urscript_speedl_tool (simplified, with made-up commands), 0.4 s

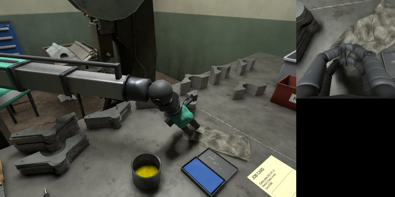R 161 432 492, 51 81 29, 48 0 -88, 0, tips 18 -3 147, 18 6 148, -18 10 148, -18 -6 148. Camera 1220, 0 52 86, 100 1 0

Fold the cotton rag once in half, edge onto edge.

speedl(in_tool([0.017, 0.006, -0.030, -0.01, 0.22, -0.01]), a=5)
rq_move(254)
set_thumb([0.000, 0.000, 0.000])
set_index([0.000, 0.000, 0.000])
set_middle([0.000, 0.000, 0.000])
set_ring([0.000, 0.000, 0.000])
